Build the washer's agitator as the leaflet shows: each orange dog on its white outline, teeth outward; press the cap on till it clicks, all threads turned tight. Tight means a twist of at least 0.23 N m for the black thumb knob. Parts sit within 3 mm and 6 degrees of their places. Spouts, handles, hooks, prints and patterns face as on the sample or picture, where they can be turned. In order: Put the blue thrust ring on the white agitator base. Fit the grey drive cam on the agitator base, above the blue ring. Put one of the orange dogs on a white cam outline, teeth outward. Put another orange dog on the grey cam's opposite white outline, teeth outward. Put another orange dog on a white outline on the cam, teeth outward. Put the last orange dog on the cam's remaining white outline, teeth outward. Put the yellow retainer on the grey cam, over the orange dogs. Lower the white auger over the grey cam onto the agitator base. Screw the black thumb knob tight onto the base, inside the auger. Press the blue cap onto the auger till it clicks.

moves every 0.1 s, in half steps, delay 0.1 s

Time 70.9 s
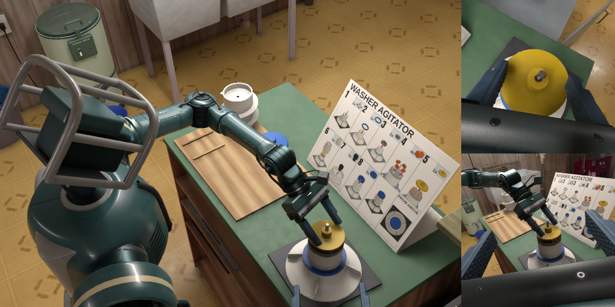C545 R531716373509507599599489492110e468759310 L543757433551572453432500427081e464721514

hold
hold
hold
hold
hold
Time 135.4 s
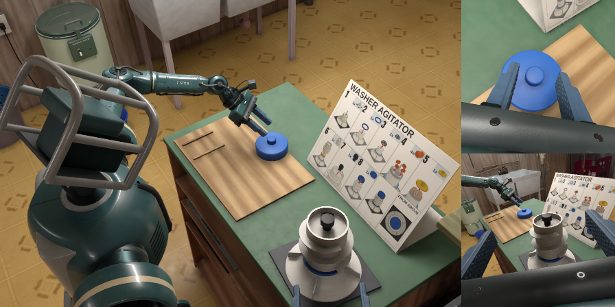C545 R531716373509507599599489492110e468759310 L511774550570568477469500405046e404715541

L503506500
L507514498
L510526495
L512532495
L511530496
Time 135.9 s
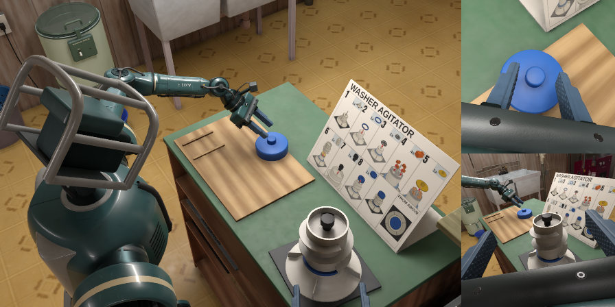C545 R531716373509507599599489492110e468759310 L512778549570568477468501405046e406718541

L508524497
L507522498
L508520497
L508518497
L504514498
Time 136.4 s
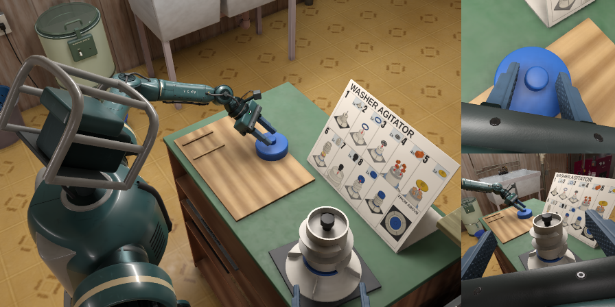C545 R531716373509507599599489492110e468759310 L515784548570568477468500405046e409722540

L501508499
hold
hold
L500500500499500501472
hold
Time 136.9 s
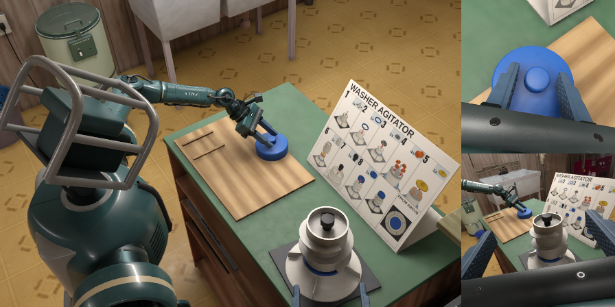C545 R531716373509507599599489492110e468759310 L515786548570568477468500405044e410722540

hold
hold
hold
hold
L500498500
L500490500
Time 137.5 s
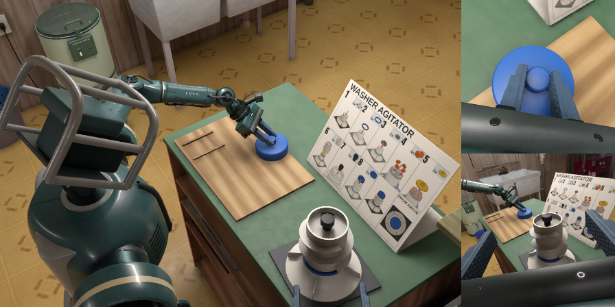C545 R531716373509507599599489492110e468759310 L515786548569568477468500405028e410722540

L500480500
L501462496
L505446486500502500500
L510442458501506499500
L517448427500508497500
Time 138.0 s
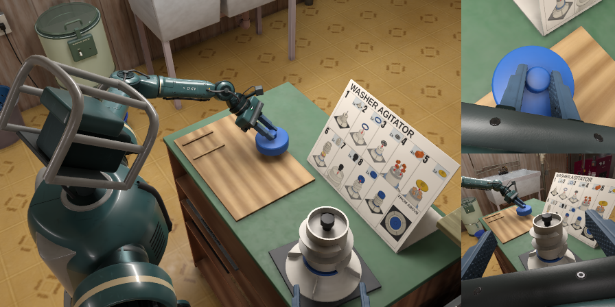C545 R531716373509507599599489492110e468759310 L516775544569568476467500406028e408718541

L520452411499510499500
L521452407499510499500e509484502
L521450407497510497500e514486502
L521450407497510497500
L521452407499512499500
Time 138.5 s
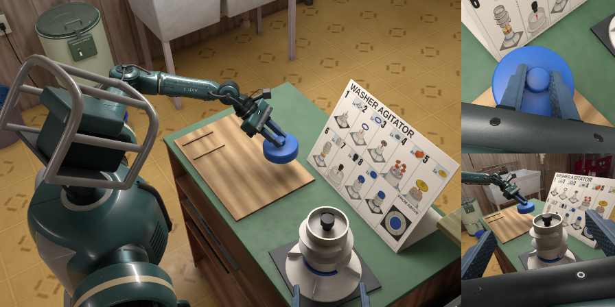C545 R531716373509507599599489492110e468759310 L522762519568566469459500409028e410714541

L521452407499510499500
L521450407499510499500
L521452407500510497500
L521452409500510497500
L520452408497510497500
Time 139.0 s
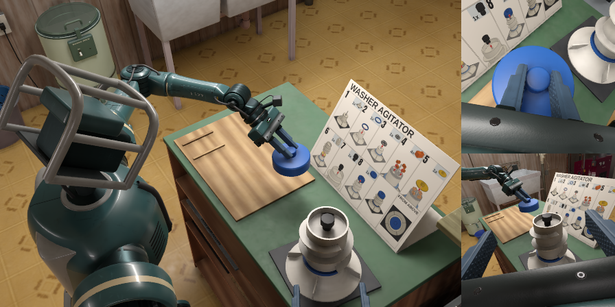C545 R531716373509507599599489492110e468759310 L528749494566565462450500413028e421714540

L521450407497510497500e555490490
L521452407499510499500e560486486
L521450407499510499500e565492480
L520452408499512499500
L520452408500510497500
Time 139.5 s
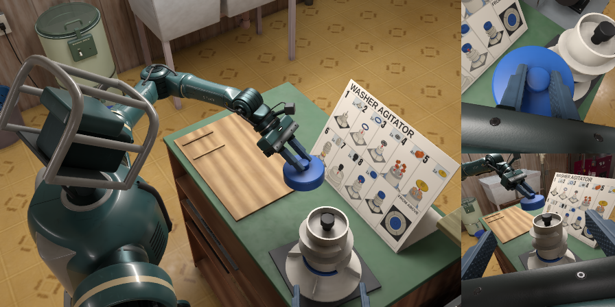C545 R531716373509507599599489492110e468759310 L533736469563564455442499419028e437712536

L521450407500510497500
L521450407499510499500
L521454409499510499500
L520466408498510496500
L520484411498510496500e558490452
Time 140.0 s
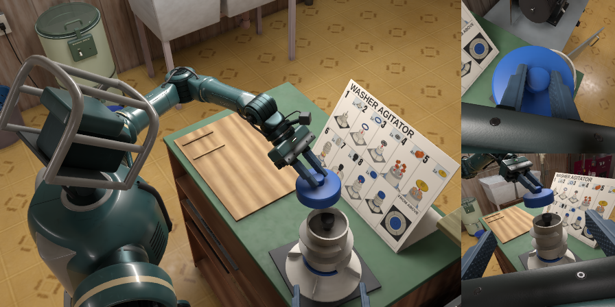C545 R531716373509507599599489492110e468759310 L539724444560562449435500424028e456709525

L514518435499508499500e539500465
L508544464e517520481
L502546486e504526493
L500528494e501516496
L499514499e497504503
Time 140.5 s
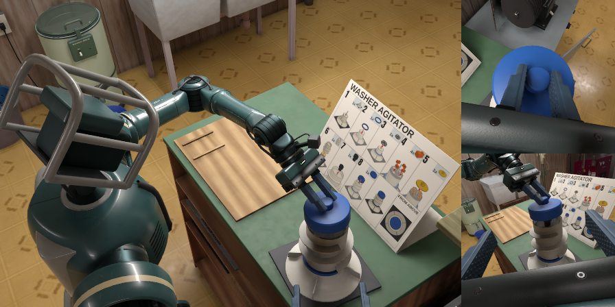C545 R531716373509507599599489492110e468759310 L541732434558561447432500427028e461712519

L500504500e499500501
hold
hold
L501506501
L501510501
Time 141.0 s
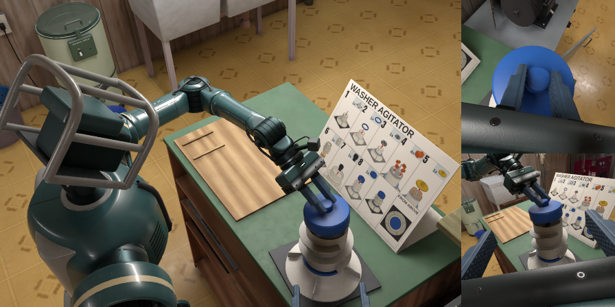C545 R531716373509507599599489492110e468759310 L541733434558561447432500427028e461712519

L501512501
L500510500
L500508500
L500506500
L503504497
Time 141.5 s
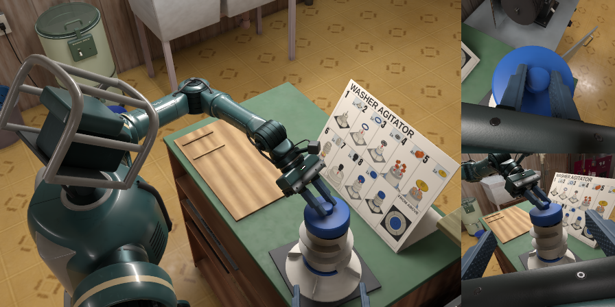C545 R531716373509507599599489492110e468759310 L542735434558561447432500427028e461714519

L504502496
L504500496
L503502497
L504504498501500501500
L504508498503500503500
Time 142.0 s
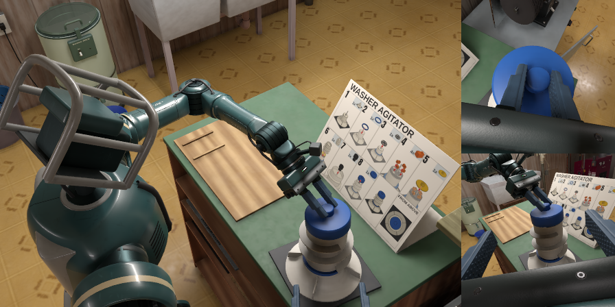C545 R531716373509507599599489492110e468759310 L542736433557562447432500427028e462714518

L504508498504500504500
L504508498506500505500
L503508500506500505500
L500510500506500505500
L499514501504500504500
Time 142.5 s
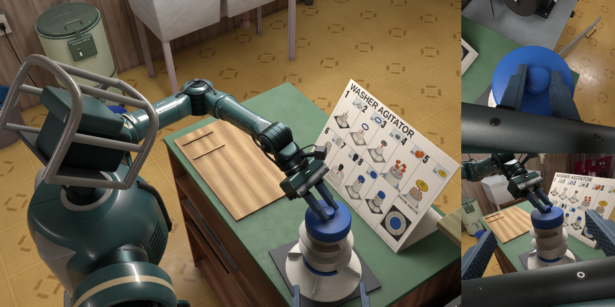C545 R531716373509507599599489492110e468759310 L543738433554568450432500427028e464712516

L497516503503500503500
L497518503
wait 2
L496528504505498507500
L495536506506498508500
L492544506505500510500
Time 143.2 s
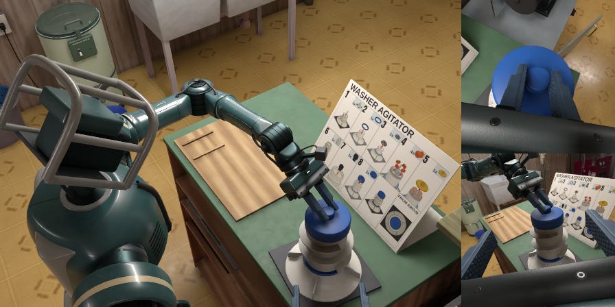C545 R531716372509507599599489492110e468759310 L542738433554568450432500427028e464712516

L491548508506500511500
L489552509
L489554509508500512500
hold
L489552509
L492544509506500511500
L495534506506500508500
L496522504505500507500
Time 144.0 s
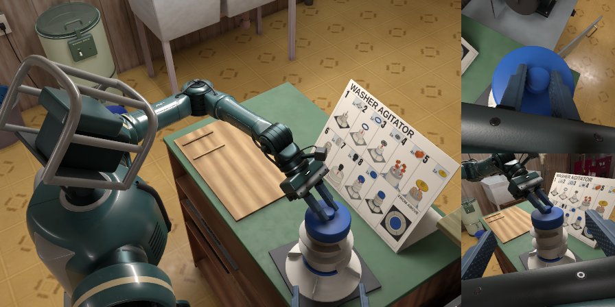C545 R530716372509507599599489492110e468759310 L543738433554567450432500427028e464713516

L497512503503500505500
L500506503503500503500
L501500501501500501500
L501496501
L503492500500500500500
L503490500
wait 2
L503490500500500497518
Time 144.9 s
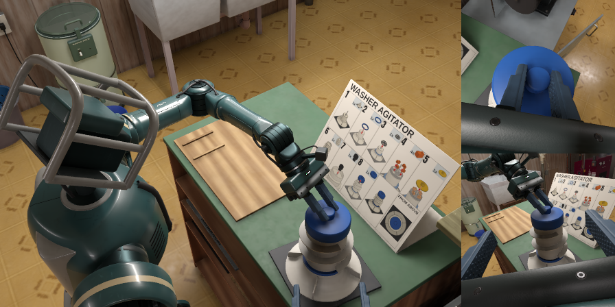C545 R531716373509507599599489492110e468759310 L543738433553568450432500427028e465713516

hold
hold
hold
L499496501
L496488502
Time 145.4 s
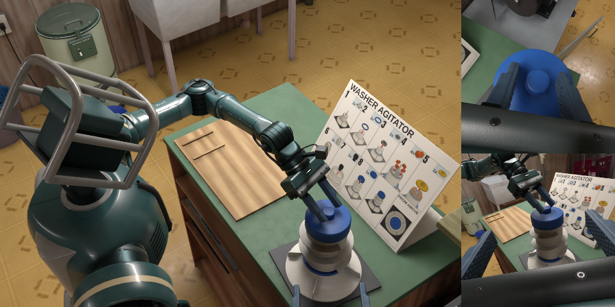C545 R531716373509507599599489492110e468759310 L543737433554567450432501427046e465712516

L492472506
L487454512
L475446526
L459448541
L451456547
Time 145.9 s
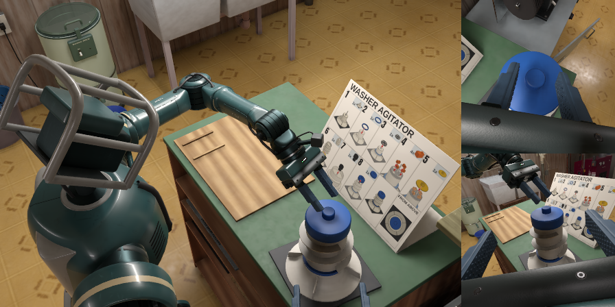C545 R531716373509507599599490492110e468759310 L538726437554567450432500427046e460707521

L452462546
L461472535e462482531
L475482523
L488490511
L496496504
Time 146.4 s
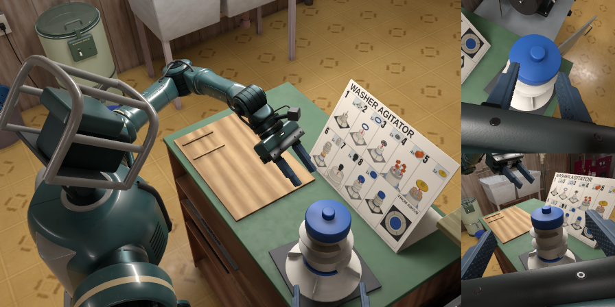C545 R531716373509507599599489492110e468759310 L528718446554567450432500427046e452704528

hold
hold
hold
hold
hold
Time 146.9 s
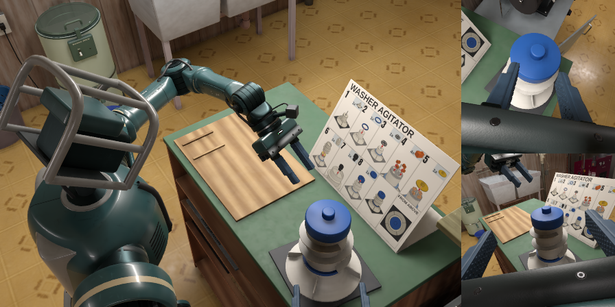C545 R531716373509507599599489492110e468759310 L528718447554567450432500427046e451703529

hold
hold
hold
hold
hold
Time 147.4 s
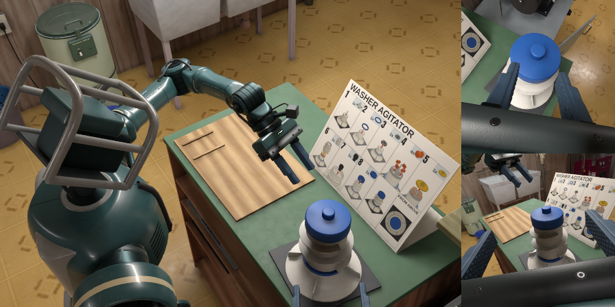C545 R531716373509507599599489492110e468759310 L528718447554567450432500427046e451704529

done
